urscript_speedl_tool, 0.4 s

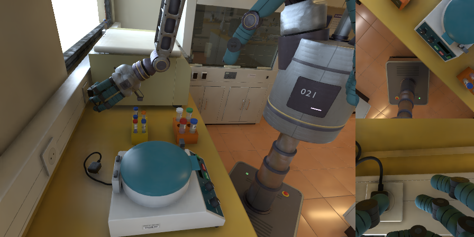R -343 435 818, -84 55 -7, 7 -1 -100, 44, tips 0 -60 232, 37 39 234, 0 13 235, -37 -29 185. L 229 101 384, 0 100 0, -81 0 59, 202, tips 0 120 232, 37 -117 234, 0 -117 234, -37 -117 234. Camera 596, 5 53 84, 100 -9 0

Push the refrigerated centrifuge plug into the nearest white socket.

speedl(in_tool([-0.016, 0.002, 0.026, 0.00, 0.00, 0.00]), a=5) # right
rq_move(200) # right
set_thumb([0.000, 0.002, -0.002]) # right
set_index([0.000, 0.000, 0.000]) # right
set_middle([0.000, 0.000, 0.000]) # right
set_ring([0.000, 0.000, 0.000]) # right
speedl(in_tool([0.000, -0.001, 0.000, 0.00, 0.00, 0.00]), a=5) # left
rq_move(0) # left
set_thumb([0.000, 0.000, 0.000]) # left
set_index([0.000, 0.000, 0.000]) # left
set_middle([0.000, 0.000, 0.000]) # left
set_ring([0.000, 0.000, 0.000]) # left
